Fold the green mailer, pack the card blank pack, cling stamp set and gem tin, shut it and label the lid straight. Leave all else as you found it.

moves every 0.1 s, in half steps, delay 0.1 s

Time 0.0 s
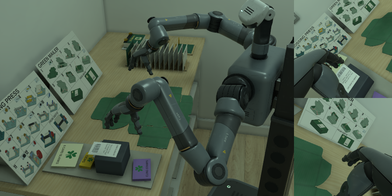C534 R484711633500600500417500556096t517487622i529606624m506607625r482607621e580668669 L472702507500600500583500445096t517513622i529394623m506393625r482393621e544719462

hold
B500500504
B500500513
B500500526
L500500497 B500500540
R499500496 L501500494 B500500552
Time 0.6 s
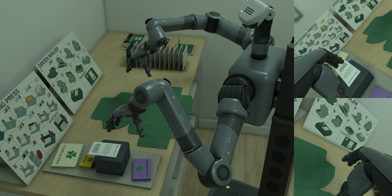C534 R480711625500600500414500550096t517487622i529606624m506607625r482607621e573668667 L475702498500600500587500450096t517513622i529394623m506393625r482393621e550719458

R499500496 B500500561
B500500568
R500498497 L502500499 B500500573
B500500577
B500500578
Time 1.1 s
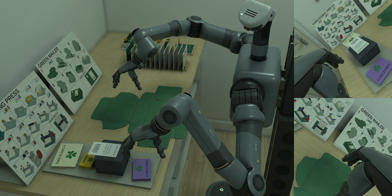C534 R467711588500600500404500527096t517487622i529606624m506607625r482607621e546668652 L495702464500600500597500474096t517513622i529394623m506393625r482393621e577720445

B500500577
B500500573
B500500567
B500500559
R500500503 B500500551
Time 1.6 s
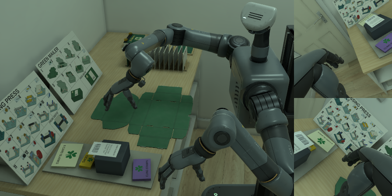C534 R464711551500600500400500503096t517487622i529606624m506607625r482607621e527668635 L520702438500600500600500498096t517513622i529394623m506393625r482393621e602720439

B500500539
L498498504 B500500526
R498500504 B500500513
R499500506 L495500504 B495500503
L497500503 B483500499
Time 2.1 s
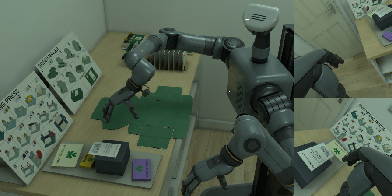C534 R465712535500600500400500492096t517487622i529606623m506607625r482607621e519668623 L534702429500600500600500509096t517513622i529394623m506393625r482393621e618719438

B468500498
B455500499
B446500500
B443500500
B447500500
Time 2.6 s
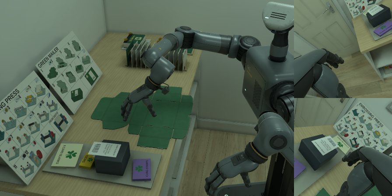C534 R490711538500600500400500493096t517487622i529606623m506607625r482607621e543668625 L557702431500600500600500508096t517513622i529394623m506393625r482393621e642719440

B455500500
B468500500
B484500500
R493504501 L494502499 B496500494
B501500480
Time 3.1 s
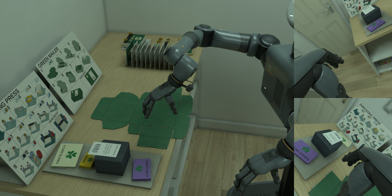C534 R505711539499600500400499493096t517487622i529606623m506607625r482607621e557668626 L573702432499600500600501508096t517513622i529394623m506393625r482393621e656719441

R494504502 L494502502 B501500461
B500500445
R504498507 L501496504 B500500436
L500498503 B500500433
B500500435
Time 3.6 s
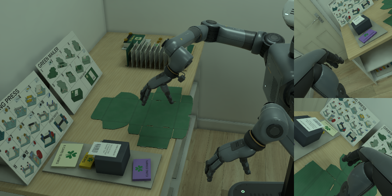C534 R502711569500600500401500512096t517487622i529606623m506607625r482607621e572668644 L548702451500600500599500489096t517513622i529394623m506393625r482393621e632719443

R499500498 B500500443
B500500455
B500500472
R502498496 B500500489
R499500493 L502500496
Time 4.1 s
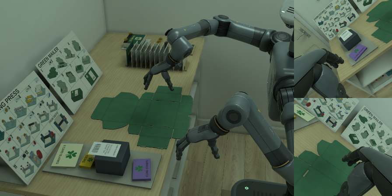C534 R505711591500600500404500526096t517487622i529606623m506607625r482607621e585668655 L533702468500600500597500474096t517513622i529394623m506393625r482393621e616719447

hold
R500500500
hold
hold
hold
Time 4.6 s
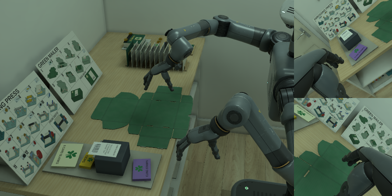C534 R505711590500600500403500526096t517487622i529606623m506607625r482607621e584668655 L534702467500600500597500475096t517513622i529394623m506393625r482393621e616719447

hold
R500496500 L500496500
R500484500e500484500 L500484500e500484500
R500466500e500466500 L500466500e500466500
R500452500e500456500 L501454502e500456500
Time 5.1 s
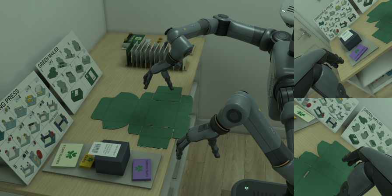C534 R505709590500600500403500526096t517487622i529606623m506607625r482607621e584667655 L533700467500600500597500475096t517513622i529394623m506393625r482393621e616718447

R503446500e500452500 L503446500e496452498
R501448502e500452500 L500448500e496452498
R500456500e500456500 L500456500e500456500
R500460500e500458500 L500460500e500458500
R500458500e500458500 L500458500e500458500
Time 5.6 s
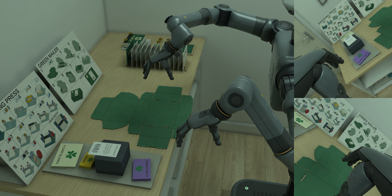C534 R505695590500600500403500526096t517487622i529606623m506607625r482607621e584652655 L534685467500600500597500475096t517513622i529394623m506393625r482393621e615703447

R500458500e500458500 L500458500e500458500
R500458500e500458500 L501458502e500458500
R500466500e500462500 L501466502e504462502
R500478500e498470501 L500478500e508472504
hold
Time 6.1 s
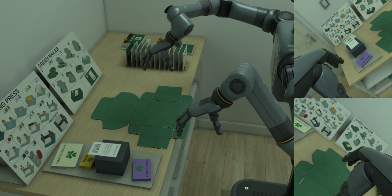C534 R505685590500600500403500526096t517487622i529606623m506607625r482607621e584642655 L534676467500600500597500475096t517513622i529394623m506393625r482393621e616693447

hold
L500500500
hold
hold
hold
R503500497497500500500
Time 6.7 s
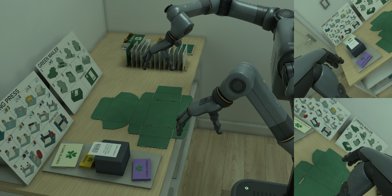C534 R505685590500600500403500526096t517487622i529606623m506607625r482607621e584641655 L534676467500600500597500475096t517513622i529394623m506393625r482393621e616693447

R507504489492500496500
R511510483485500494500
R518512475480498491500e504508507
R523512468473498489500e505508509
R526510460466500487500e505516512
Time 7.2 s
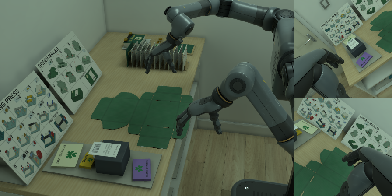C534 R508687585505599487403508525096t517487622i529606623m506607625r482607621e585643656 L534676467500600500597500475096t517513622i529394623m506393625r482393621e616693447

R531508453460502484500e506522513
R536502446455504480500e506522513
R539496444448506478500e508528516
R538482442441508473500e511528519
R538472445436512470500e514536523
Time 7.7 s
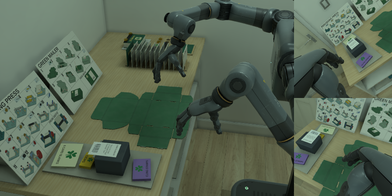C534 R519687568521580443409537518096t517487622i529606623m506607625r482607621e587650660 L534676467500600500597500475096t517513622i529394623m506393625r482393621e616694447

R533456449432516468500e514536523
R527444457428520464500e516538523
R518430469426524458500e519538523
R504420483422528453500e522540523
R488414502419532450500e525542524
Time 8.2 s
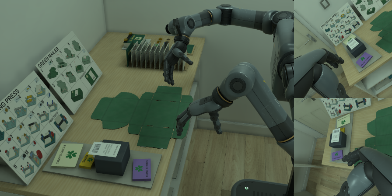C534 R524668556522518404430571498096t517487622i529606623m506607625r482607621e592660666 L533676467500600500597500475096t517513622i529394623m506393625r482393621e616693447

R472414523417534444500e526544522
R459418542417536439500e532546523
R446426563418540433500e534546521
R437442581418540427500e532540520
R430462595417540423500e534540519
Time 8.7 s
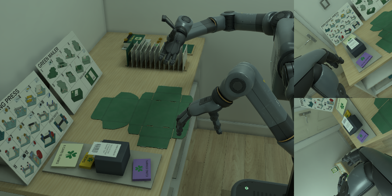C534 R511645569477446419468583454096t517487622i529606623m506607625r482607621e600670672 L534676467500600500597500475096t517513622i529394623m506393625r482393621e616693447

R428486602419538419500e534538516
R433512603419536416500e532536513
R441540601421534412500
R455566593426530408500
R472588578429526408500
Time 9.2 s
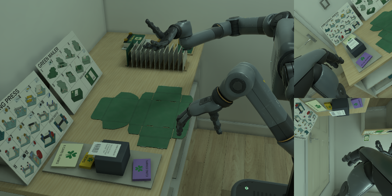C534 R493651598414453479498543410096t517487622i529606623m506607625r482607621e609679676 L534676467500600500597500475096t517513622i529394623m506393625r482393621e616693447

R487608563433522407500e533530509
R504622546437520406500
R526632528442516405500e532524507
R544634521446518404500e532522507
R561638520455518402500e532518507
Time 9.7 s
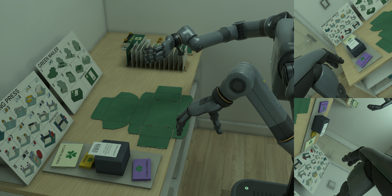C534 R494683610403525503495490401096t517487622i529606623m506607625r482607621e616684678 L534676467500600500597500475096t517513622i529394623m506393625r482393621e616693447

R570632525463520403500e528512508
R574618535474522407500e525506508
R569600549486524418500e519502507
R559578565496524430500e514498507
R552562574504524439500e508496506
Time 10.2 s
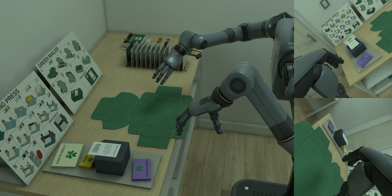C534 R514717620453588503460482410096t517487622i529606623m506607625r482607621e623688680 L534676467500600500597500475096t517513622i529394623m506393625r482393621e616693447

R544546578508524447500e504494505
R539536577508522454500e504492505
R536526574509520461500e504492505
R532518567511518467500e500494503
R529512559510516471500e500494503
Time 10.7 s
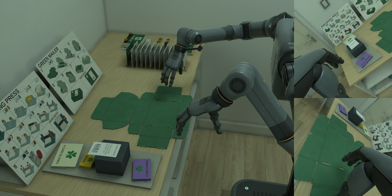C534 R529728642499599515439511421096t517487622i529606623m506607625r482607621e626686681 L534676467500600500597500475096t517513622i529394623m506393625r482393621e616693447

R525508549509514477500e500494503
R521506537507512481500e498496501
R516504528506510485500e498498501
R510500518504506492500e500500500
R505500509e500498500
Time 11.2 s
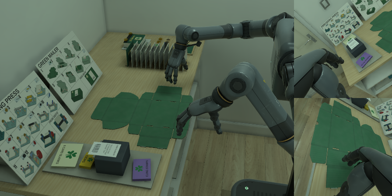C534 R534730651517597519435525429096t517487622i529606623m506607625r482607621e626685682 L534676467500600500597500475096t517513622i529394623m506393625r482393621e616693447

hold
hold
hold
L497516531499510498500e515486490
L496534564497518497500e521482488
L494544578496522495500
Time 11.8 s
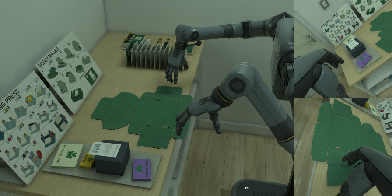C534 R535730651517597519435526429096t517487622i529606623m506607625r482607621e626685682 L533677469500600500596500472096t517513622i529394623m506393625r482393621e618692446

L494542578496522495500
R498500501 L492542577496524495500
L490542576496524495500
L490542576496522495500
L490540576497522497500
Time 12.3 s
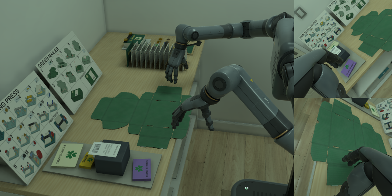C534 R534730652517597519435526429096t517487622i529606623m506607625r482607621e626685682 L531690491505600494587493451096t517513622i529394623m506393625r482393621e614688445

L489540577497522497500
L487540578497522497500
L487540578497522497500
L487540578497522497500e446492511
L486542580499522496500e439496517
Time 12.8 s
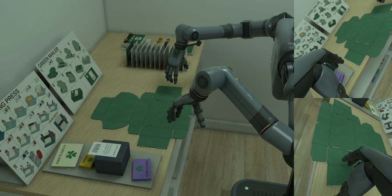C534 R534730652517597519435526429096t517487622i529606623m506607625r482607621e626685682 L529701512507599489575488435096t517513622i529394623m506393625r482393621e603684445

L483540579497522497500e434494521
L481540581497522497500e432496525
L481540581497522497500e430510538
L483540582497524497500e430520548
L482540585497524497500e432528556
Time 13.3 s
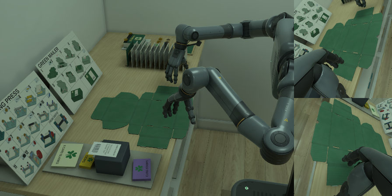C534 R534730652517597519435526429096t517487622i529606623m506607625r482607621e626685682 L524712533508598484559482421096t517513622i529394623m506393625r482393621e584685454

L481540586497522497500
L481540586497522497500
L480540585497522497500
L481540586496522495500
L479540588496522495500
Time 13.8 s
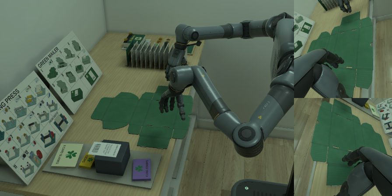C534 R534730652517597519435526429096t517487622i529606623m506607625r482607621e626685682 L519723556509597478541476412096t517513622i529394623m506393625r482393621e568691473

L480536582497522497500
L488522551500514500500
L497508518
hold
R502498496 L502498496
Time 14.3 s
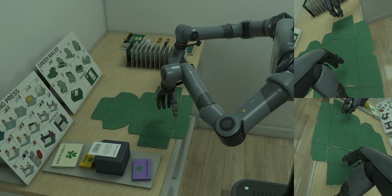C534 R534730652517597519435526429096t517487622i529606623m506607625r482607621e626685682 L516730570508596475529474408096t517513622i529394623m506393625r482393621e563693484

hold
hold
R500500503 Lt520487501i501491496m500485496r498483493
L500500500t521480502i501493497m500482495
Lt520465501i501493496m500482493r498483492
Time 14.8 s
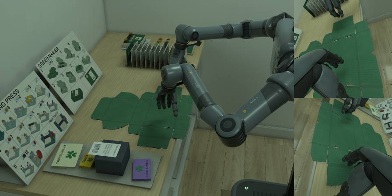C534 R534730652517597519435526429096t517487622i529606623m506607625r482607621e626685682 L516729569507597475529474408096t528506624i529390622m506385623r481383618e563693483

Lt517460495i501493496m500483491r498484489
Lt514462491i501493496m500484490r498485488
Lt511466488i501493496m500488493r499487488
Lt509479489i501493496m500492495r499491491
Lt509488492i501493496m500494497
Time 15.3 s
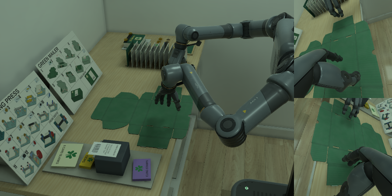C534 R534730652517597519435526429096t517487622i529606623m506607625r482607621e626685682 L516729569507597475529474408066t552456616i530385620m506361611r479361603e563693483

Lt510495494i501493496m500495497
Lt507497496i501493496m500495497r500499499
Li501493496m500495497
Li501493495m500495496
Rt513499499i501509496m500510498r499508497 Li501494495m500496496
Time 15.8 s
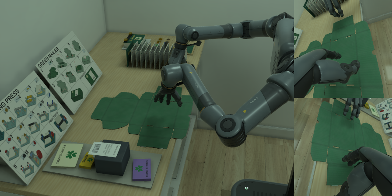C534 R534730652517597519435526429096t517487622i529606623m506607625r482607621e626685682 L516729569507597475529474408063t564443607i531376615m506351605r478356597e563693483

Rt519498499i501508496m500518494r498517493 Li501494495
Rt519498499i501507497m500518494r498517492 Li501494495
Rt519499497i501507496m500517492r498516491 Li501494495
Rt519500496i501507496m500517490r498515489 Li501494495
Rt519500495i501507496m500514491r498515488 Li501494495
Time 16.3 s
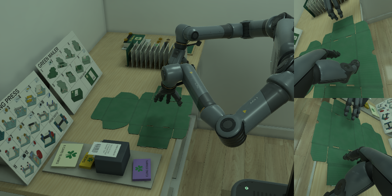C534 R534730652517597519435526429096t543485620i530614620m506631616r480629611e626685682 L516729569507597475529474408067t564443606i532370610m506348602r478356597e563693483

Rt519501494i501507496m500509494r499513488 Li501494495
Rt518502493i501507496m500506497 Li501494494
Rt518503493i501507496m500504498 Li501494494
Rt517503491i501507495m500504497 Li501494494
Rt517504490i501507495m500505496 Li501495494
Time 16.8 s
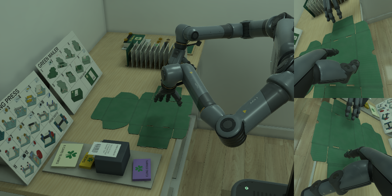C534 R534730652517597519435526429096t573488609i531622615m506645608r478644597e626685682 L516729569507597475529474408071t564443606i533362603m506348602r478356597e563693483

Rt516503489i501507495 Li501495494
Rt515504488m500503498 Li501495494
R500504500t514505488i501506495m500503498 L498504501
R493528501t513506487i501506494m500503497 L494528505i500498497
R484554503497500500500t513506486i501506494m500502498 L488554510502500499500
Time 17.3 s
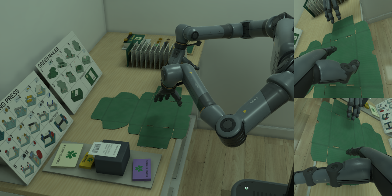C534 R534730652517597519435526429096t598494591i532629610m506651603r478644597e626686681 L516730570507597475529474408075t564443606i534356595m506347602r478356597e563694484

R480566504t512507486 L483568514i500501501
R481564505t511507485i501506494 L485566513503500500500i500501502
R491548505t509507484i501506494 L491548505
R503530503t508507484i501506494 L500530497i500501501
R505520503t507508484i501506494 L503520495
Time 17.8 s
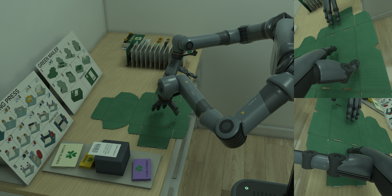C534 R530745653517597518435525429096t616504567i532634606m506653601r478644597e624691678 L513746572508597477529475408074t564443606i533357596m506347602r478356597e565698487

R505520503t506509484i501506494 L503520495
R504520505t505509483i501506494 L501520494
R504520505t504507487i501505494 L501518494
R504516502500500500500i501505494m500499502 L502514496
R501512502m500496505 Lm500502503
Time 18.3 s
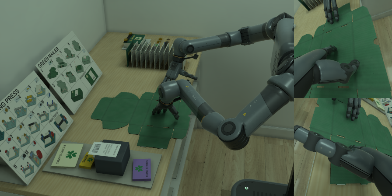C534 R531749654516597518434524428096t625517544i533641599m506655599r478644597e625692678 L513750571507597477529476407075t564443606i533357597m506346600r478356597e566699486

Rm500494508 Lm500504505
Rm500491510 Lm500506507
Rm500489511 Lm500507509
R507514499m500493507 L505512496m500508509
R516516500m500493507 L510516494m500509510
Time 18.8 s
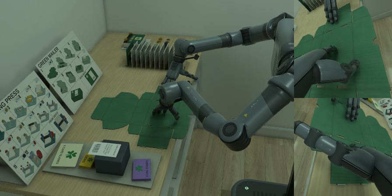C534 R531750654514598516434521428096t625518541i534645594m506653601r478644597e626693678 L513750571506598479529478407075t564443606i533357597m506346601r478356597e567700486

R530516498504502492500i500499500m500492507 L522516492495502497500m500507507
R542514494504502492500m500490510 L532514492m500505505
R550512492505502493500i500498501m500488512 L542514491493504495500m500504504
R556512492m500490511 L546512490493506495500m500506507
R559512492504502492500m500492509 L546510490493506495500m500510511
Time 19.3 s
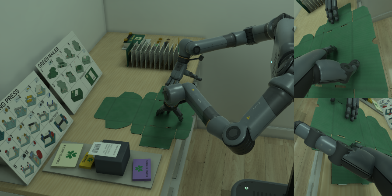C534 R539750652513598516432520430096t625518541i533643595m506654600r478644597e636693681 L520751569505598480529479407076t564443606i533357597m506344597r478356597e571701480

R559512492i500500501m500494508 L546508490493506495500m500513514
R553512492505502491500 L542508491m500514514
R546510493m500492510 L538510492493504495500m500514514
R535510495504500492500m500490511 L528512493m500513513
R524510498m500494508 L519512492491504495500m500511512
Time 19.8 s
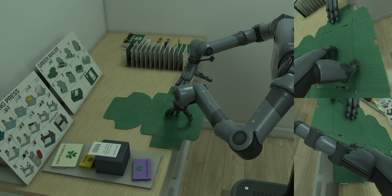C534 R552750649514598515430521432096t625518541i533643597m506655599r478644597e646690683 L530751568505598481526480406074t564443606i533357597m506347601r478356597e575702476

Rm500499502 L510512494491504495500m500510511
Rm500504495 L507512496
Rm500505493 Lm500510510
Rm500505493 Lm500506506
R503502497m500503494 L505514496m500503503
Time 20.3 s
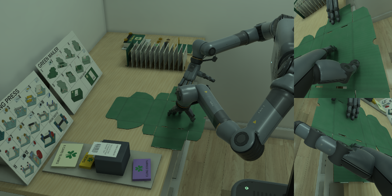C534 R554751650515598515430522432096t625518541i533643596m506659593r478645596e647690684 L531750567504598480526480406074t564443606i533357597m506347602r478356597e575702475

R500486497m500501498r500499502 L503516495496502495500m500503503
R495470504i500499501m500499500r500498503 L503516495502502496500
R471468527495500504500m500498503r500498502 L503514497505502496500m500506506
R447478552489500512500m500498504r500500499 L502512499506502498500m500508509
R435488562486500514500r500501498 L500512500506502498500m500510511
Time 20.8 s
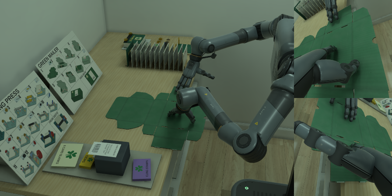C534 R550746653514598514430520431096t625518541i533642597m506657597r478643599e644688684 L531752567505599486526485405075t564443606i533357597m506346599r478356597e578703473

R432488565484500516500m500498503 L500512497506502498500m500511511
R432488562484500516500m500497504 L499512496507500499500m500511511
R432492556486500514500i500501499 L501514494507500502500m500509510
R431510536487500513500 L502514496506500513500t500501500m500506507
R431530514489500512500 L505516496506500526500m500503504
